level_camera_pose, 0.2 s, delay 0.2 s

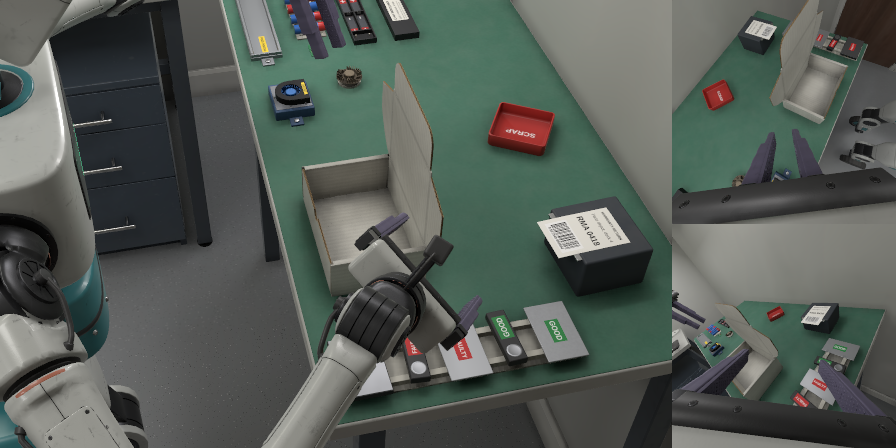R 121 867 788, 34 52 79, 65 47 -59, 128. L -16 845 1236, 33 89 -30, -67 0 -75, 30. Base. Camera 1061, 0 71 70, 100 0 0
R530717447534552579565547441128 L496711559533589470433500425030 B500500500

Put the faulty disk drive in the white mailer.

R523729448533579552547534419128 L496711559533589470433500426030
